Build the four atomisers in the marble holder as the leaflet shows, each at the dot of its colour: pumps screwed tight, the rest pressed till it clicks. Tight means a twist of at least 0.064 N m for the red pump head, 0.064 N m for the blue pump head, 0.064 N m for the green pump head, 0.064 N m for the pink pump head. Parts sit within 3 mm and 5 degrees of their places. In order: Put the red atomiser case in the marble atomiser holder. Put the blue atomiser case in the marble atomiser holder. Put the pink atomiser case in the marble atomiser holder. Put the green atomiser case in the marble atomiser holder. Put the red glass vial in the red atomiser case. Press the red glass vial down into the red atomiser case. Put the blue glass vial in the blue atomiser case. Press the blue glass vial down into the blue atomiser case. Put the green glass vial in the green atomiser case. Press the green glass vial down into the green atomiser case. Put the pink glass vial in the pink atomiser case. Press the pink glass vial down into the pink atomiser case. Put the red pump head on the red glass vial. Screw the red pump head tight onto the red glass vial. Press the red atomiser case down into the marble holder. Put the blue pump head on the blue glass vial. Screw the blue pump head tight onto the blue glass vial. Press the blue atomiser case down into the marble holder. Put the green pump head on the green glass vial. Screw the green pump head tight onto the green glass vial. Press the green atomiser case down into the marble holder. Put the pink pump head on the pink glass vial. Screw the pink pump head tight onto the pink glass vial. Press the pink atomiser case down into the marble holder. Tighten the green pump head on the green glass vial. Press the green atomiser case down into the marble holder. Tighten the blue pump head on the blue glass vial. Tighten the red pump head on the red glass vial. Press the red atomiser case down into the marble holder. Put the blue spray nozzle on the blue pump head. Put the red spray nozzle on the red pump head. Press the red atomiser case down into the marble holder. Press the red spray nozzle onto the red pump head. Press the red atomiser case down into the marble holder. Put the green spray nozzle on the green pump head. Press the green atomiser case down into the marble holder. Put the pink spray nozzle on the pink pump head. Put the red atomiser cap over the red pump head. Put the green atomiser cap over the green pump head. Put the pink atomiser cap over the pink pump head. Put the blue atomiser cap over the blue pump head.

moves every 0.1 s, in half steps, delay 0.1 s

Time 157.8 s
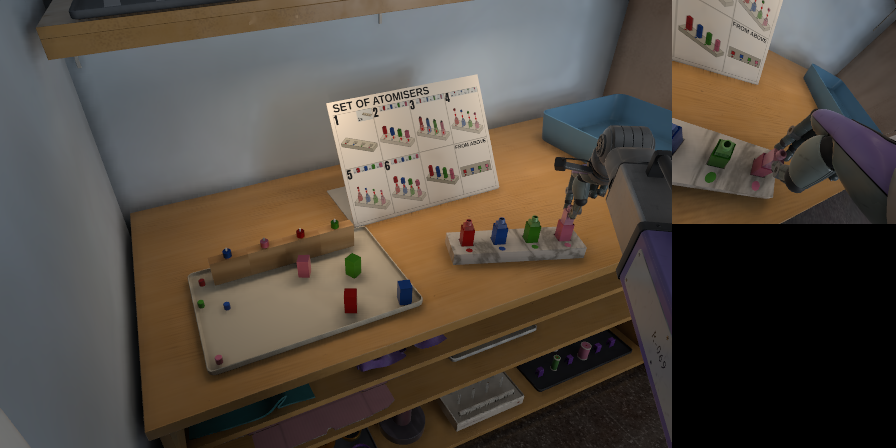C534 R616640458496600501528500596009t515536621i524562623m506558622r492529564l483531556e609593405

R500512500
R500512500
R500510500
R501510498
R501510498
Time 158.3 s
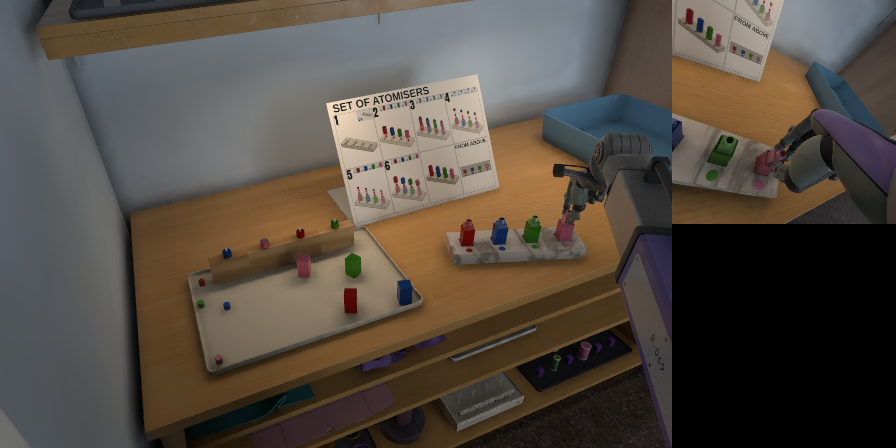C534 R616643458496600501528501596009t515536621i524562623m506558622r492529564l483531556e609596405

R501508498
hold
R500498500
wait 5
Rt502508497i499492498m500499500r500500499
Rt500501500i500499500m500499500r500500499l500500501
Rt500499500i500501500m500501500r499500500l499500500
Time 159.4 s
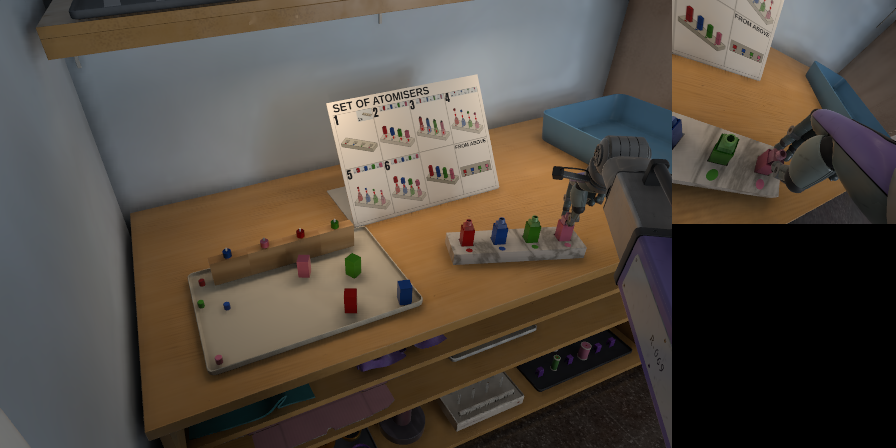C534 R616644458496600501528500596010t515535622i524562623m506557622r492529564l483531556e609597405

Rr499500500l501500500
Rt500499500i500501500m500502500r500501500l501500500
Ri500501500m500502500r501500500l501500500
Rt500496500i500505500m500506500
Rt500492500i500508500m500511501r500500505l500501504
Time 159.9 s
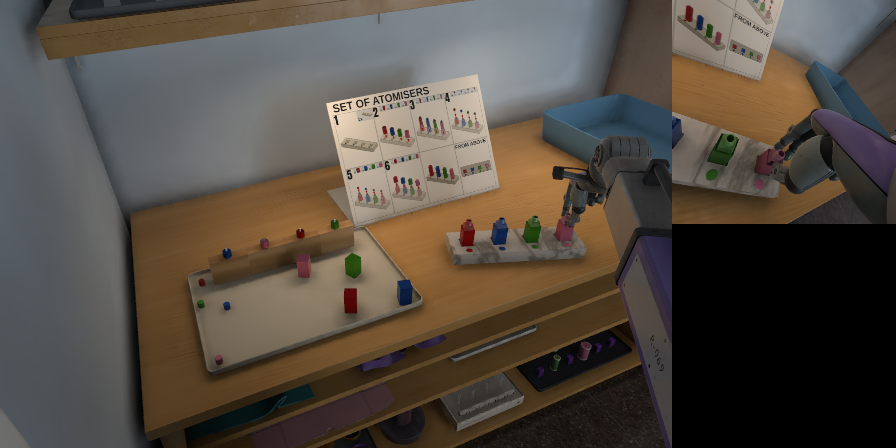C534 R616644458496600501528500596014t515533622i524565623m506559622r492529565l483531556e609597405

Rr499501507l500500506
Rl500500510
Ri499500500l500500506
Ri499498500r500501503l500500506
R499494498i500498500r500501503l500500505
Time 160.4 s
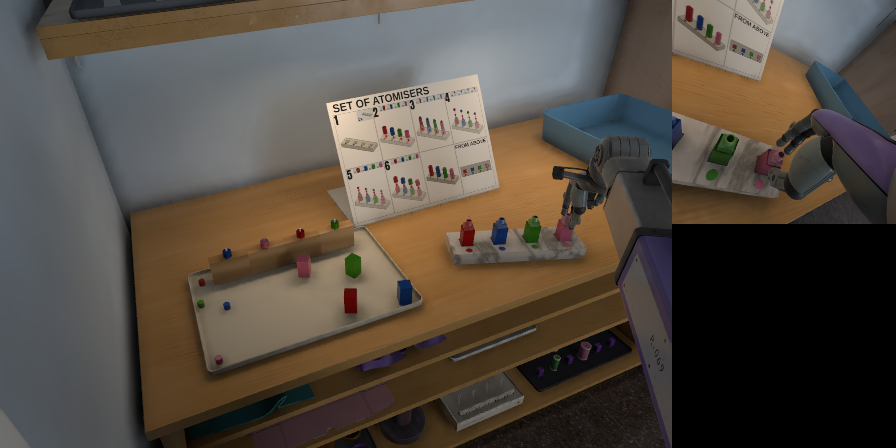C534 R616644458496600501528500596030t515526622i524572623m506570623r492530572l482531564e609597405

R499482498501500498500r500501503
R498472493499500496500r500501503l500501502
R496468484498500493500r500500502l500501502
R497476476
R496488472499500496500l500501502
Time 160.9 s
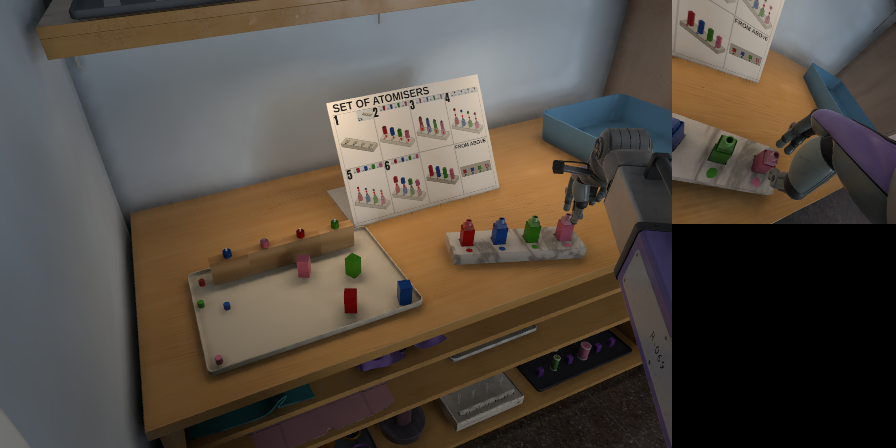C534 R616640456499600500528500596030t515525622i524570623m506570623r492532578l482531569e607593404

R497496476
hold
hold
hold
hold
R501498498
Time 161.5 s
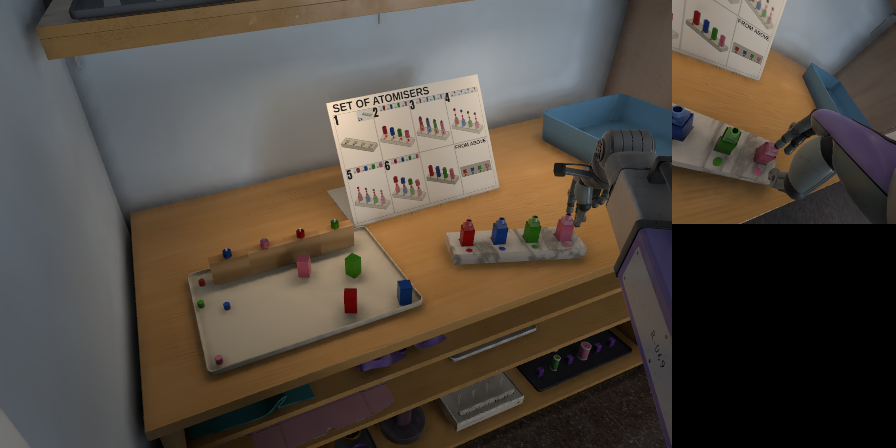C534 R616639452500600500528500596030t515525622i524570623m506570623r492531578l482532570e606592400

hold
hold
R501500498
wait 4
R500500500
R500502500
R500504500
R498504499
R498504499
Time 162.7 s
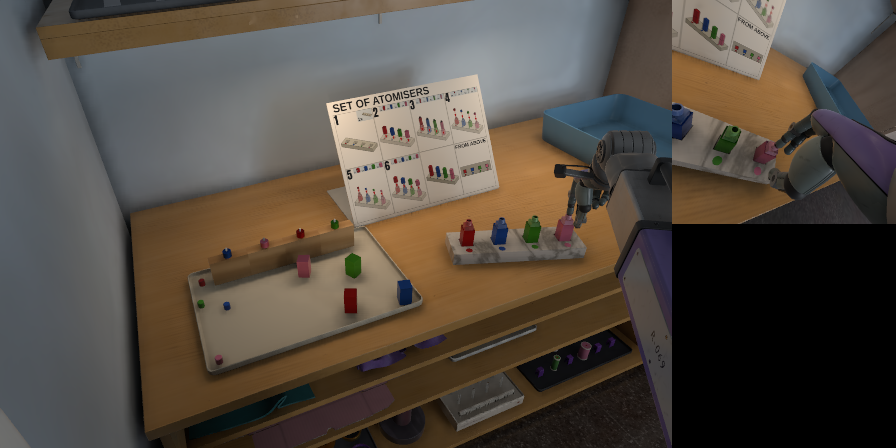C534 R616640452500600500528500596030t515525622i524570623m506570623r492531578l482532570e606593400

R498506499
R500508500
R501512498
R501514498
R499516498
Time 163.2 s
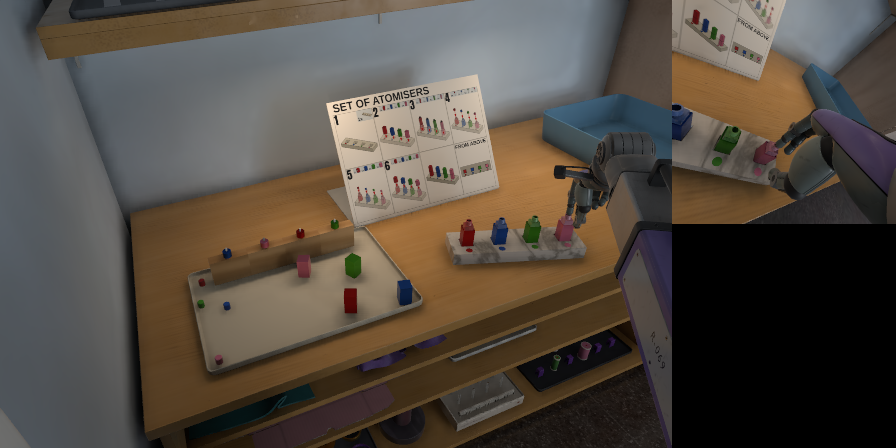C534 R616640453500600501528499596030t515525622i524570623m506570623r492531578l482532570e606593400

R498518499i499499500
R500518500
R500500500498500499500
hold
hold
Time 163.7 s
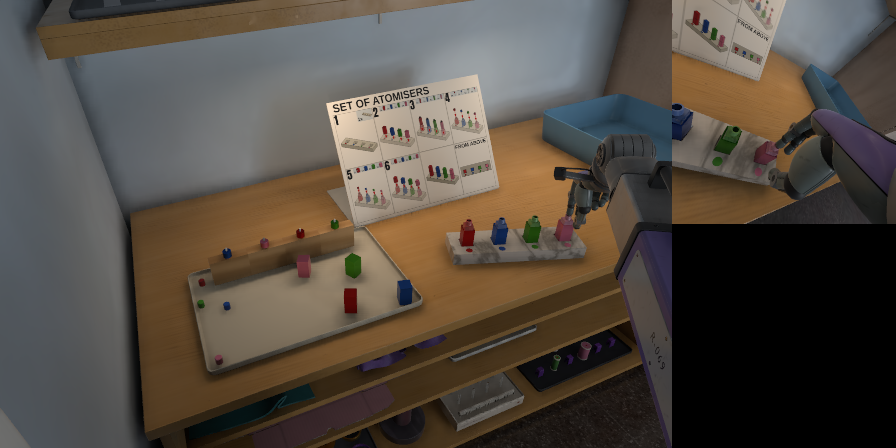C534 R616640452500600502528498596029t515525622i523570623m506570623r492531578l482532570e606594400

hold
Ri501500500
hold
R500498500496500501500
R498492499i500501500
R498490499
hold
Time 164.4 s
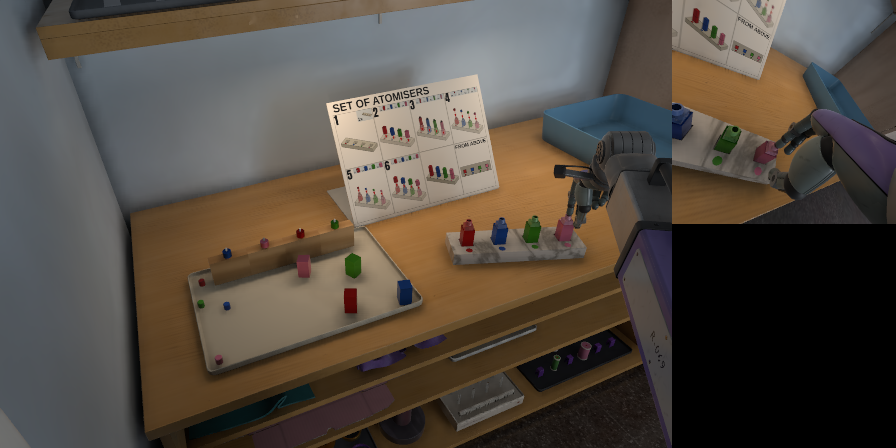C534 R616640452500600500528500596029t515525622i524570623m506570623r492531578l482532570e606593401

hold
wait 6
R500494500
R500492500
R500492500
hold
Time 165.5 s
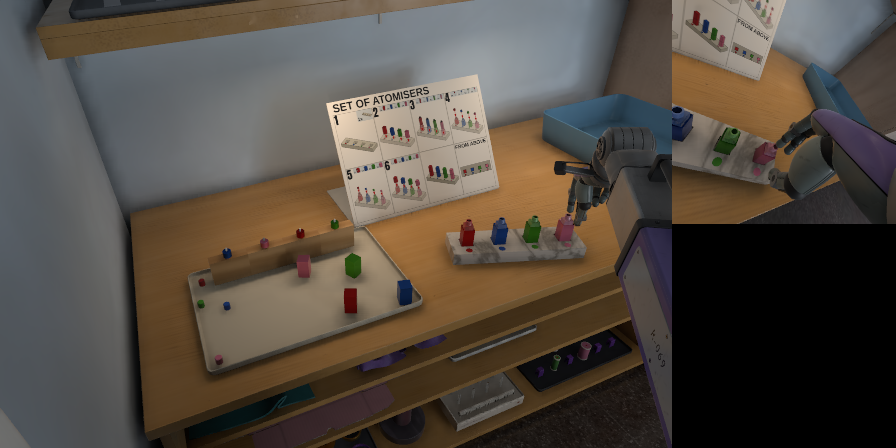C534 R616638453500600500528501596030t515525622i524571623m506570623r492531578l482532570e606591401

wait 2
Rt501499500i500501500
Rt500491502i499510501m499492496
Rt500479502i496522499m499480486
Rt500470500i495528496m499475476
Rt501474498i495523495m501478475
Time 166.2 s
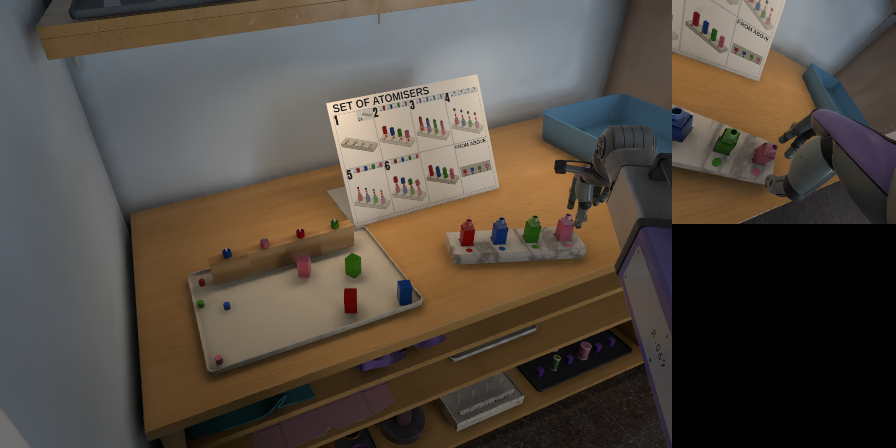C534 R616638453500600499528501596044t515512624i521586623m505556615r492531578l482532570e606591401

Rt500483498i495513496m501487482
Rm501493490
Rm501496493
Rm500498494
R492492500500498500500t500503500i500497501
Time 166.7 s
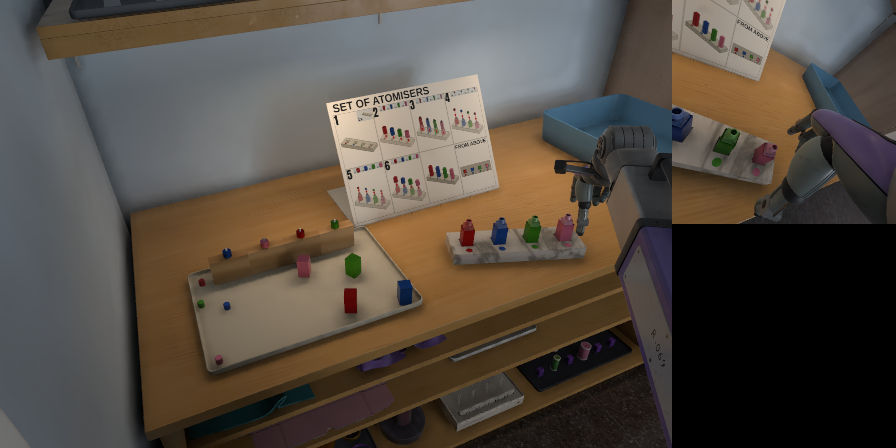C534 R616638453500600499528501596065t515490622i516603619m506537590r492531578l482532570e606591401

R477480500t501507500i500494502
R449470502501496498500t500510500i499491503
R420468504501494498500t500511500i500490503
R394474504502494501500t500511500i500489502
R384484505499492502500t500511500i500489502
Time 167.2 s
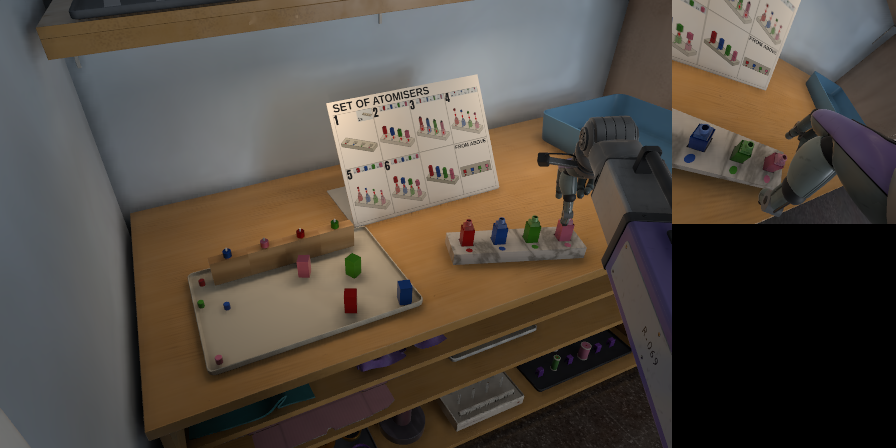C534 R605633453501600500525500597049t515501622i515593621m506537587r492531578l482532570e599588401

R382492505499492502500t500510500i500489501
R382496505500492500500t500508500i500491501
R382498505502494501500t500506500i500491500
R380498504500492500500t500504500i500490500
R382498505499492502500t500505500
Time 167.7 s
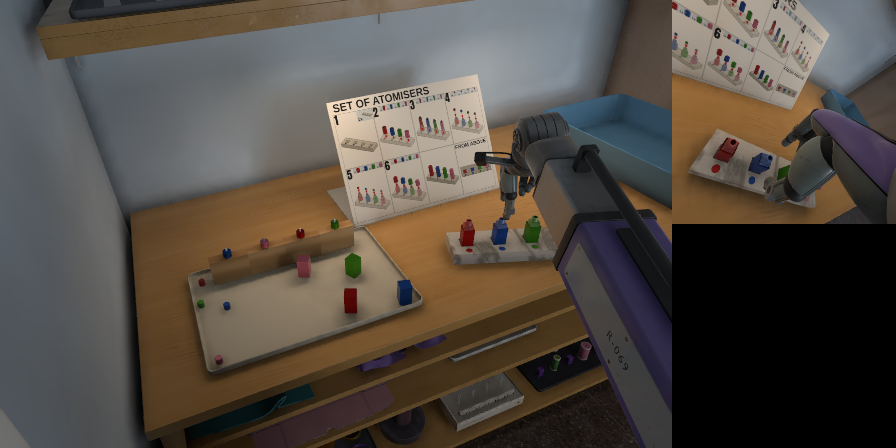C534 R576631454501600500520500598028t515515622i516577623m506537587r492531578l482532570e577586401

R382498505499492502500t500506500i500494500
R382500505501492502500t500508500i499496500
R382500505t500508500
R384500505499494502500t500501499i500495499
R384498505500492500500t500506498i501491499m500499497r500499497l501500498
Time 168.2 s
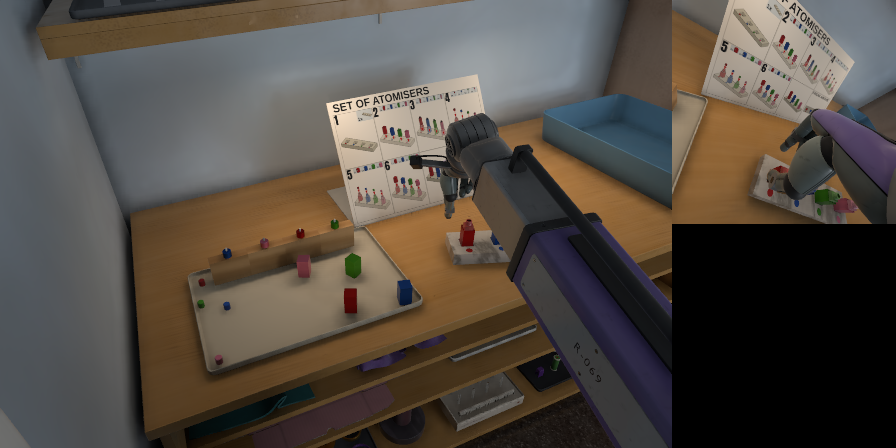C534 R550631455500600500514500599015t515523623i515569623m506537587r492531578l482532570e555586403

R382498505500490500500t500502500i500501500m500499500r499500500l500500501
R382498505501492502500l500500501
R384500505499492502500m500500501r500500501
R384498505499492502500
R384498504500492500500
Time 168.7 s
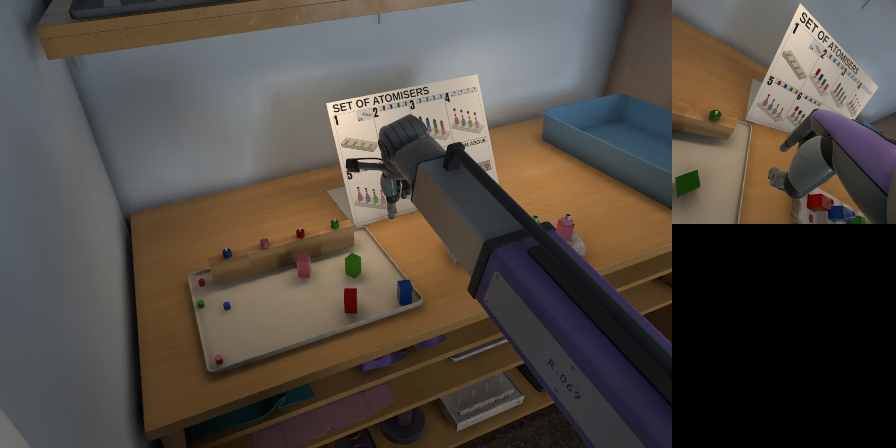C534 R519631456501600500507500600011t515526622i515569623m506536587r491531578l481532571e532586405

R382498503501494502500
R382502505501494502500
R384504505501492502500
R384510505500492500500
R391518503500492500500
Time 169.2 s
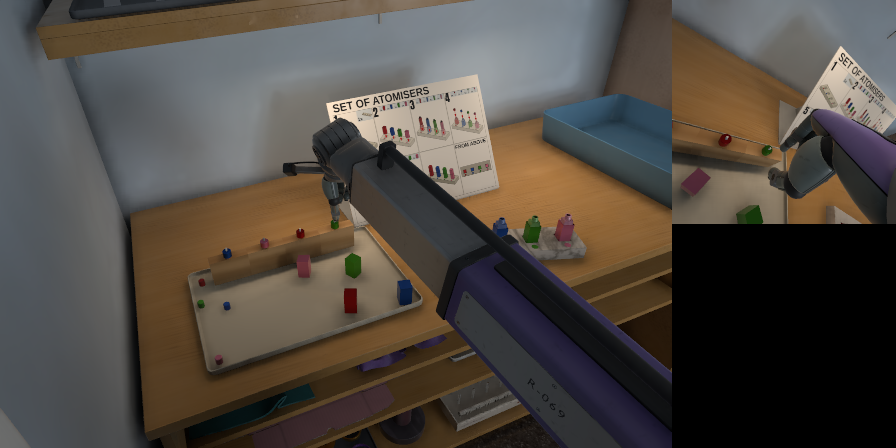C534 R490632457500600500502500600012t515526622i515569623m506536587r491531578l481532571e508586408

R412526503
R437530502501496502500
R466524501501496502500
R487512500
hold
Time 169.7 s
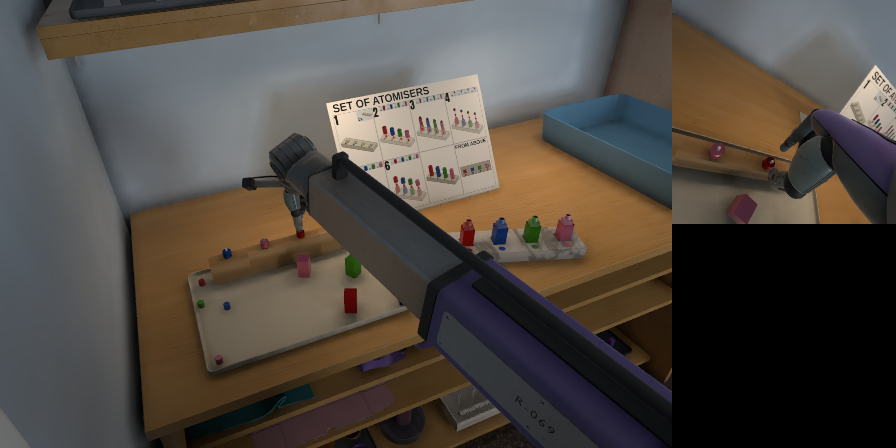C534 R473638458501600501498499600012t515526622i515569623m506536587r491531578l481532571e492591410

R502498499
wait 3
R502496499
R504496499
hold
hold
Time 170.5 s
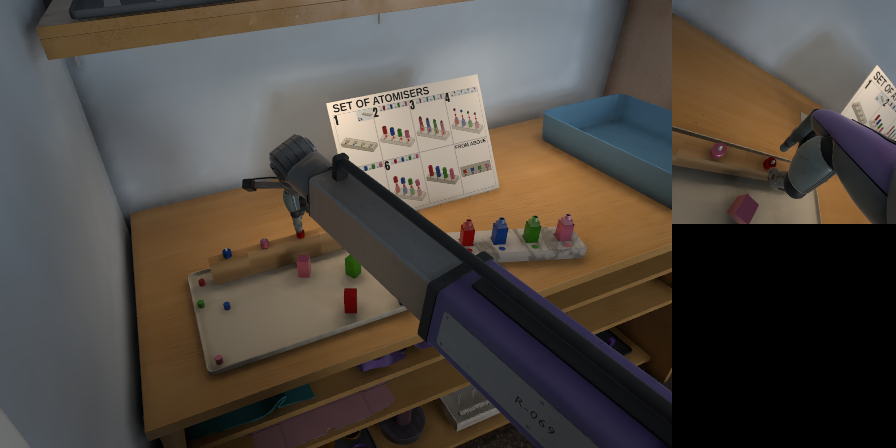C534 R473638458500600501497499600012t515526622i515569623m506536587r491531578l481532571e492591409

hold
R502510499
R502522499498502501500
R502528501
R502524501
R502520499
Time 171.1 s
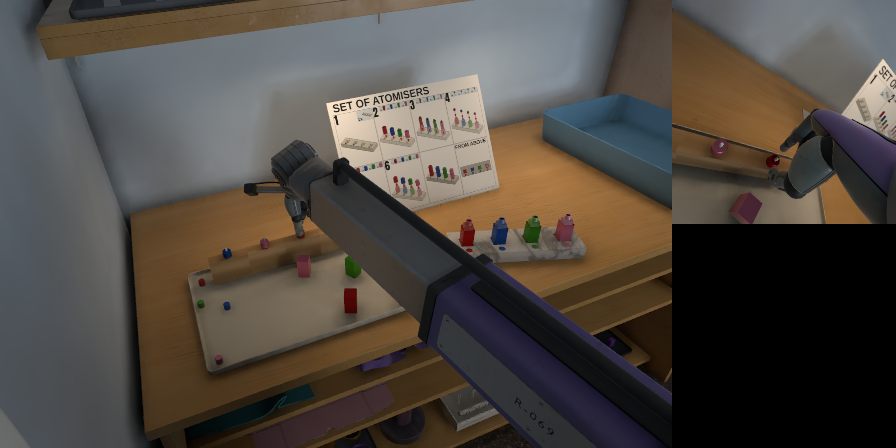C534 R473642458500600500498500600012t515526622i515569623m506536587r491531578l481532571e492594410

R502516499
hold
hold
hold
Rt500503500i500496500
R501498498t500507499i501493499
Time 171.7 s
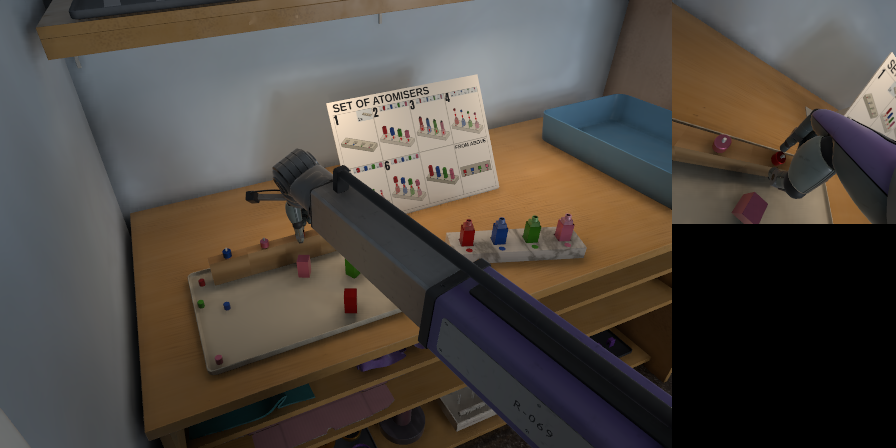C534 R473646458500600500498500600011t515526622i515569623m506536587r491531578l481532571e492597410

hold
Rt500505500
Rt500504500i500501500
Rt500501499i500503500
Rt500505498i500498500m500499498r500499497l501500498
